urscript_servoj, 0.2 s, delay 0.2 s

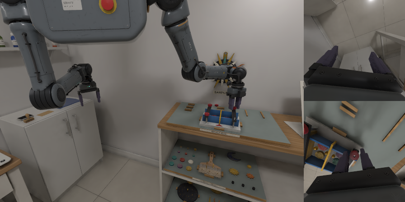R joints 16 21 57 63 69 -87 42, 239 -694 99, 0 0 -100, 17 -98 0, 36. L joints -11 -4 -2 115 -16 -105 46, 359 200 148, 0 0 -100, -50 87 0, 94. Torso joints 615. Base. Camera -567 -134 456, 94 -6 -33, -8 -100 -4
servoj([0.2816, 0.3648, 0.9908, 1.0974, 1.2085, -1.5230, 0.7251]) # right
rq_move(159) # right
servoj([-0.1959, -0.0645, -0.0289, 2.0061, -0.2739, -1.8241, 0.8029]) # left
rq_move(0) # left
set_torso([0.615])
set_base([0.000, 0.000, 0.0000])

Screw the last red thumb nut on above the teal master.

servoj([0.2665, 0.3718, 0.9703, 1.1093, 1.2251, -1.5505, 0.7186]) # right
set_base([0.000, 0.000, -0.0001])
